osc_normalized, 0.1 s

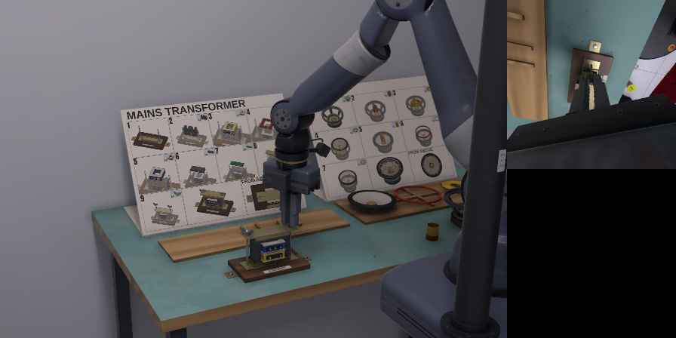R 410 221 100, 0 1 -100, -88 -48 -1, 10. Base. Camera -784 857 689, 86 -40 -33, -42 -91 0

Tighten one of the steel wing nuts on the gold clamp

[0.002, 0.002, -0.001, -0.001, 0.003, -0.310, 1.00, 0.000, 0.000, 0.000]
